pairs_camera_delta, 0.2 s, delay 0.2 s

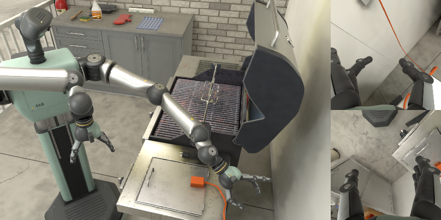R -281 162 1041, 0 79 61, 86 -31 40, 126, tips 0 -75 145, 23 74 147, 0 74 147, -23 74 147. L 322 341 1041, 68 73 -5, -74 68 -1, 62, tips 0 40 145, 23 -102 129, 0 -39 146, -23 -100 131. Camera 1056, -1 -79 -61

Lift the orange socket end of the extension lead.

R: position x=+0 y=+0 z=+0 rotation rx=+0.0 ry=+0.1 rz=-0.1 | L: position x=+3 y=-1 z=+8 rotation rx=+0.5 ry=-0.7 rz=+0.0 grip=+1 thumb thumb_x=+0 thumb_y=+0 thumb_z=+0 index index_x=+0 index_y=-1 index_z=-1 middle middle_x=+0 middle_y=+0 middle_z=+0 ring ring_x=+0 ring_y=-3 ring_z=-3
